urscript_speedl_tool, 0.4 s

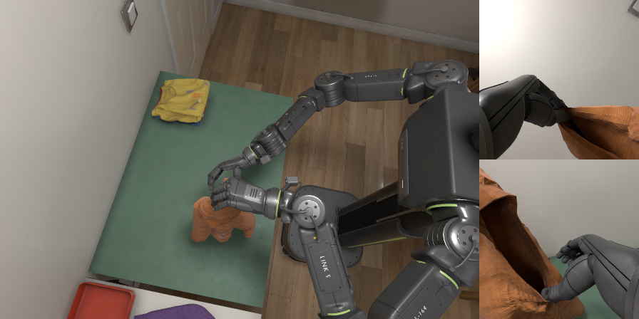R 6 840 223, -26 47 -84, -96 -4 27, 54, tips 12 6 105, 18 73 105, 3 73 105, -10 73 102, -23 75 92. L -6 643 157, -67 74 -2, 70 62 -36, 0, tips 13 -33 105, 17 -43 106, 4 -40 105, -11 -38 102, -23 -40 92. Base. Camera 1155, 6 93 36, 100 -7 0

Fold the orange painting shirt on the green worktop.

speedl(in_tool([-0.046, 0.003, -0.043, 0.00, 0.00, 0.00]), a=5) # right
rq_move(63) # right
set_thumb([0.000, -0.011, 0.000]) # right
set_index([0.000, 0.005, -0.001]) # right
set_middle([0.000, 0.007, 0.000]) # right
set_ring([0.000, 0.007, 0.000]) # right
set_little([-0.001, 0.009, -0.003]) # right
speedl(in_tool([0.000, 0.000, 0.000, 0.00, 0.00, 0.00]), a=5) # left
rq_move(255) # left
set_thumb([0.000, 0.000, 0.000]) # left
set_index([0.000, 0.000, 0.000]) # left
set_middle([0.000, 0.000, 0.000]) # left
set_ring([0.000, 0.000, 0.000]) # left
set_little([0.000, 0.000, 0.000]) # left
set_base([0.000, 0.000, 0.000])
